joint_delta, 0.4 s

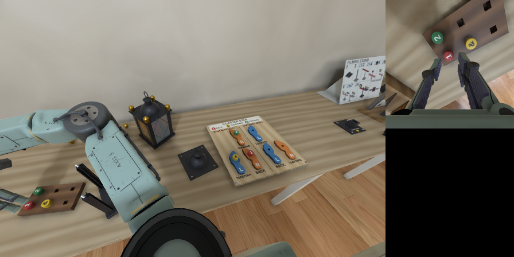R joints -21 103 -94 77 -76 89 136, 530 518 88, 0 0 -100, -63 -78 1, 34. Torso joints 598. Base. Camera 234 -21 571, 68 -19 -71, -27 -96 0

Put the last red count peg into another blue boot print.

R501483487505486479503500
